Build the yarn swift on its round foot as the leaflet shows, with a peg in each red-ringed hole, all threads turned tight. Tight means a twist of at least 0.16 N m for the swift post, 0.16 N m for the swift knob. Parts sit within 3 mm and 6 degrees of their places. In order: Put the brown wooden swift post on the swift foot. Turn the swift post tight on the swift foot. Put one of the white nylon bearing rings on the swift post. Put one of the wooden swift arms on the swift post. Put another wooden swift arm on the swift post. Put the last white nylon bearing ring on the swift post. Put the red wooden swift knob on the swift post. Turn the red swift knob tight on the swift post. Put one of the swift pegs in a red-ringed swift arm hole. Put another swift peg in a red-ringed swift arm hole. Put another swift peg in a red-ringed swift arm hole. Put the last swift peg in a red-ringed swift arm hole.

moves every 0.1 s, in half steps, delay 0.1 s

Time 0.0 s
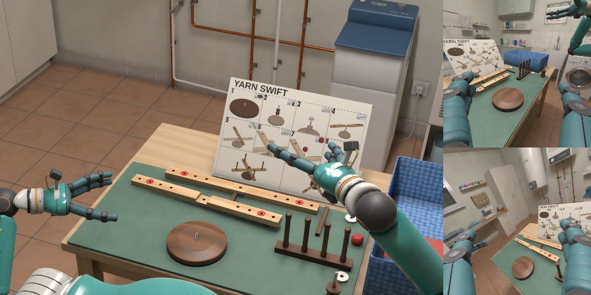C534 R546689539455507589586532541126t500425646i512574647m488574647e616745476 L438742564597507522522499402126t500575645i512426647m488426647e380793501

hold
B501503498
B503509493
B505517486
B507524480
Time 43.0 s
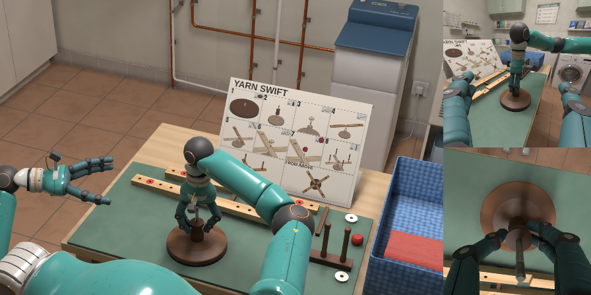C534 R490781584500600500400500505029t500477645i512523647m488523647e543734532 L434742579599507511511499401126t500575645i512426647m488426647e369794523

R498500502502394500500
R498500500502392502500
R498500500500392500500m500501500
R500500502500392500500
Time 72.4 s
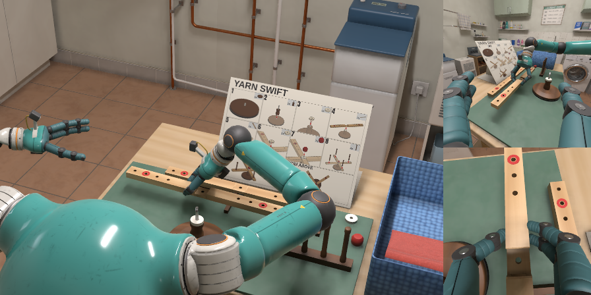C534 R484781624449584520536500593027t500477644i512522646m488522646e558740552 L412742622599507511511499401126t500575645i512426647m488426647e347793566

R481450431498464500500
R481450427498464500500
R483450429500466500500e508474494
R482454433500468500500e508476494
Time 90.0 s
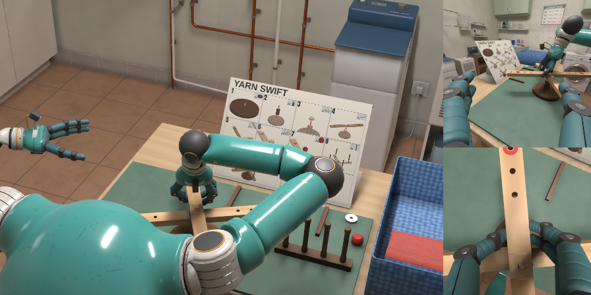C534 R487767595498594535599498510027t500479645i512523646m488524646e559716551 L412742622599507511511499401126t500575645i512426647m488426647e347794566

R500502500
hold
R500502500
R500506500
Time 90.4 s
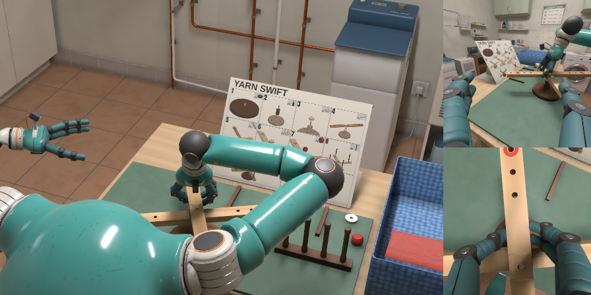C534 R487767595498594535599498511027t500479645i512523646m488524646e559716551 L412742622599507511511499401126t500575645i512426647m488426647e347794566

R500510500
R500512500
R500498500
Rm500478492
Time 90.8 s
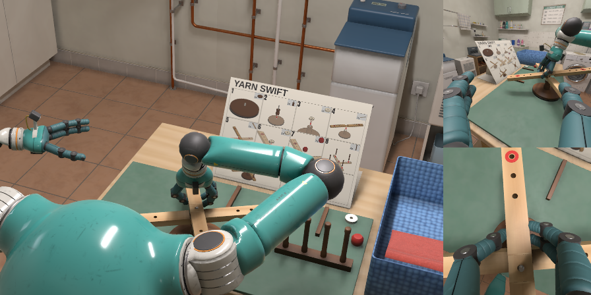C534 R487769595498594535599498510027t500479645i512523646m488524645e560717551 L412742622599507511511499401126t500575645i512426647m488426647e347794566

hold
hold
hold
hold
R500498498508500502500
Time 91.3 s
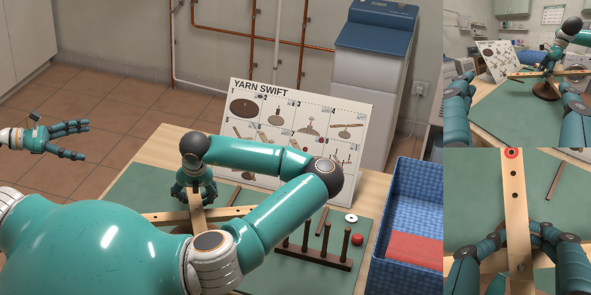C534 R487768595498594535599498510027t500479645i512523646m488524645e560717551 L412742622599507511511499401126t500575645i512426647m488426647e347794566

R500494498516498503500
R500494498
R498498500504500500500
hold
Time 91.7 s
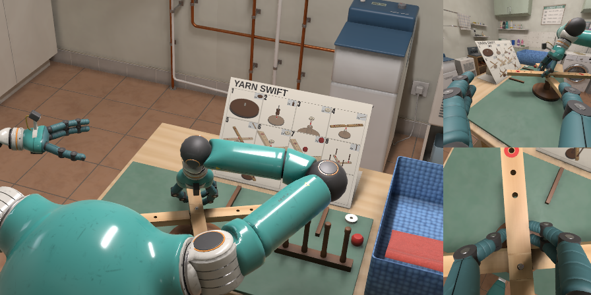C534 R487767595497591541599498511027t500479645i512523646m488524646e561717550 L412742622599507511511499401126t500575645i512426647m488426647e347794566

R500500500
hold
hold
R500502502
R500502500500498500500
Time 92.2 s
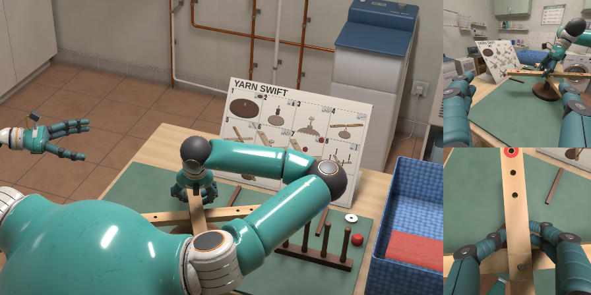C534 R487767595497591542599498511027t500479645i512523646m488524646e561717550 L412742622599507511511499401126t500575645i512426647m488426647e347794566

R498502500
R498502500
R500504498
R500504498500502502500
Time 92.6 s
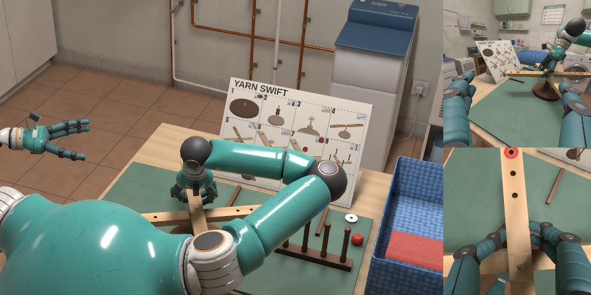C534 R487767595497591541599498512027t500479645i512523646m488524645e561717550 L412742622599507511511499401126t500575645i512426647m488426647e347794566

R502504498500506502500
R504502500500506500500
R502504500
R500504500500500500500
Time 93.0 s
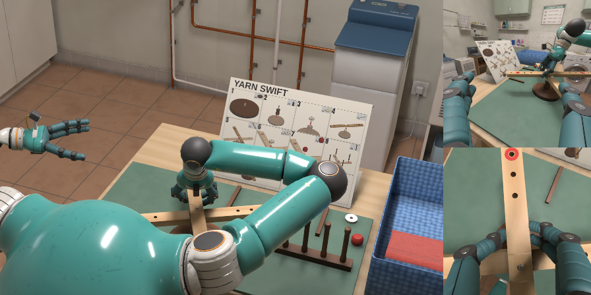C534 R488768595497591541600499509027t500479645i512523646m488524645e561717550 L412742622599507511511499401126t500575645i512426647m488426647e347794566

R498504500500496500500
R498508500
R500512500i500468485m500478493
R500514500
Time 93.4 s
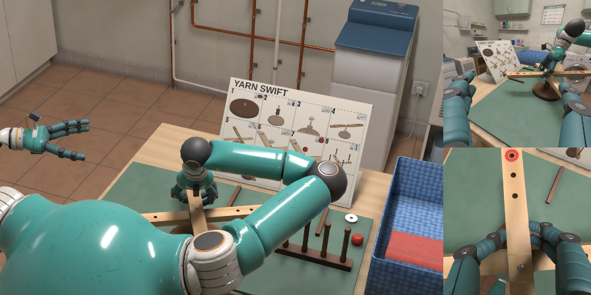C534 R487768595497591541599499511027t500479645i512523646m488524645e561718550 L412742622599507511511499401126t500575645i512426647m488426647e347794566

R500512500
R500510498
R500510500
R500512500
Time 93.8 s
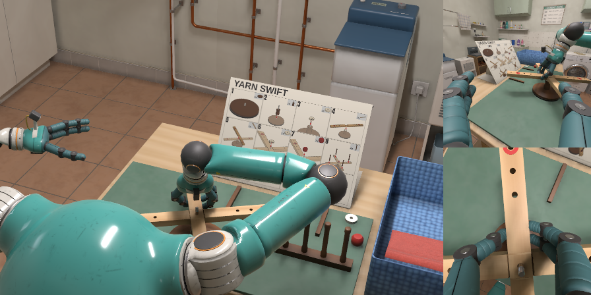C534 R487771595497591541599499511027t500479645i512523646m488524646e561720550 L412742622599507511511499401126t500575645i512426647m488426647e347794566

hold
hold
R500500500
hold
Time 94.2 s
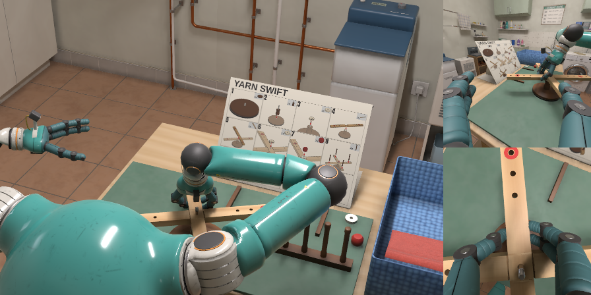C534 R487772595497591541599499511027t500479645i512523646m488524646e561720550 L412742622599507511511500401126t500575645i512426647m488426647e347794566

R500500500
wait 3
R500502500t500524491i500476491m500485496
Rt500510499i500489498m500495501
Rt500483507i500516506m500521506
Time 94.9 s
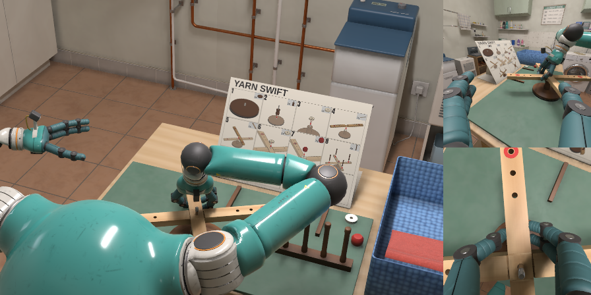C534 R487772595497591541599499511027t500479645i512523646m488524646e561720550 L412742622599507511511499401126t500575645i512426647m488426647e347794566

Rt500459505i500542503m500535505
Rt500454501i500539501m500541500
Rt500464495i500530496m500530495
Rt500480494i500519495m500519495
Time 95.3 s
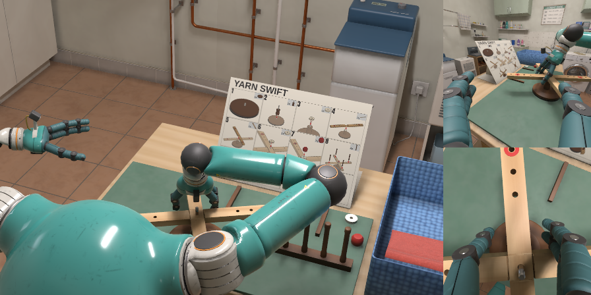C534 R487772595497591541599499511092t500445652i512555652m488555652e561720550 L412742622599507511511499401126t500575645i512426647m488426647e347794566

Rt500489496
hold
R500498500t500497499m500502499
R500486500
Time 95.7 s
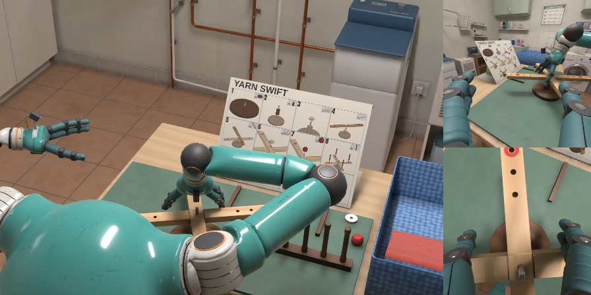C534 R487772595497591541599499511126t500425646i512573647m488573647e561720550 L412742622599507511511499401126t500575645i512426647m488426647e347794566

R500470500t500501500
R500456500
R500446500
R500450500
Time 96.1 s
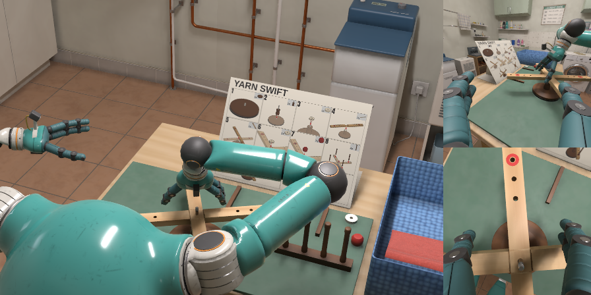C534 R487766595497591541599499511126t500425646i512574647m488574647e561717550 L412742622599507511511499401126t500575645i512426647m488426647e347794566

R500458498
R500474500
R500490500
hold
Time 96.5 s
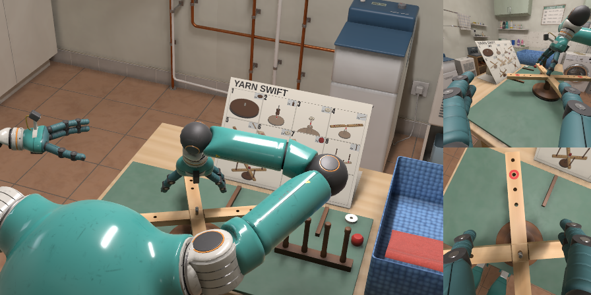C534 R487757595497591541599499511126t500425646i512574647m488574647e561712549 L412742622599507511511499401126t500575645i512426647m488426647e347794566

R500500500
hold
B500497500
B500490500
B500482500
